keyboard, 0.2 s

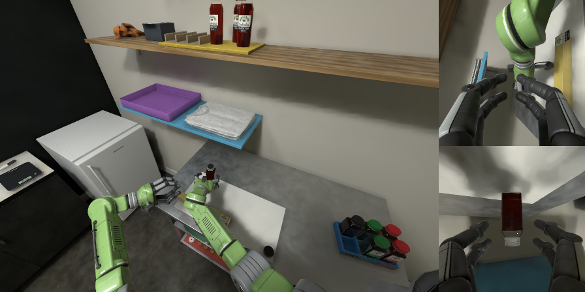R -60 707 560, 14 50 86, -99 0 16, 75, tips 18 -46 146, 18 46 146, -18 46 146, -18 -46 147. L -185 584 411, 85 21 49, -4 94 -34, 15, tips 19 15 147, 18 -15 146, -18 -15 146, -18 15 146. Base. Camera 826, 0 65 76, 100 0 0

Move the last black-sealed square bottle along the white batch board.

R> d3 f8 w14
